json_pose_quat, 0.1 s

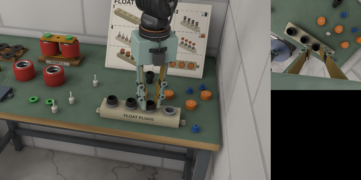R 690 -493 77, 0 0 -100, 42 -91 0, 35. Base. Camera -65 -571 661, 80 14 -58, 18 -98 2
{"arm": {"position": [0.690, -0.493, 0.077], "rotation": [0.000, 0.976, 0.217, 0.000], "gripper": 0.035}, "base": [0.000, 0.000, 0.000]}

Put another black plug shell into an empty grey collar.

{"arm": {"rotation": [0.001, 0.976, 0.217, 0.000], "gripper": 0.050}}
